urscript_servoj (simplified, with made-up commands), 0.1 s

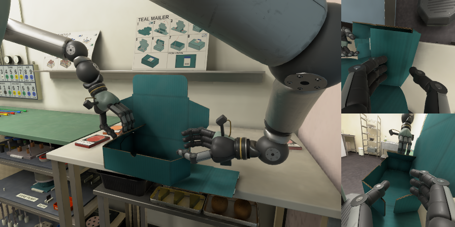R joints 45 57 -73 62 -61 74 74, 475 -276 91, 2 99 -11, 97 1 25, 45, tips 0 -28 144, 23 35 146, 0 35 146, -23 34 146. L joints 88 28 -108 102 -42 3 73, 496 -34 107, 1 -51 -86, -1 86 -51, 50, tips 0 34 145, 23 -33 147, 0 -33 147, -23 -33 147. Torso joints 830. Base. Camera -68 -441 315, 91 35 -21, 36 -93 0
right: servoj([0.7877, 0.9862, -1.2747, 1.0736, -1.0617, 1.2845, 1.2962])
right: rq_move(164)
right: set_thumb([0.000, -0.028, 0.144])
right: set_index([0.023, 0.035, 0.146])
right: set_middle([0.000, 0.035, 0.146])
right: set_ring([-0.023, 0.034, 0.146])
left: servoj([1.5332, 0.4900, -1.8793, 1.7759, -0.7415, 0.0599, 1.2745])
left: rq_move(155)
left: set_thumb([0.000, 0.034, 0.145])
left: set_index([0.023, -0.033, 0.147])
left: set_middle([0.000, -0.033, 0.147])
left: set_ring([-0.023, -0.033, 0.147])
set_torso([0.830])
set_base([0.000, 0.000, 0.0000])

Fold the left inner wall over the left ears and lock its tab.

right: servoj([0.7847, 0.9626, -1.3033, 1.0378, -1.0584, 1.2948, 1.3041])
right: rq_move(146)
right: set_thumb([0.000, -0.036, 0.144])
right: set_ring([-0.023, 0.035, 0.146])
left: servoj([1.5340, 0.4832, -1.8787, 1.7681, -0.7442, 0.0622, 1.2768])
left: rq_move(154)
left: set_index([0.023, -0.036, 0.147])
set_torso([0.829])
set_base([0.000, 0.000, 0.0004])
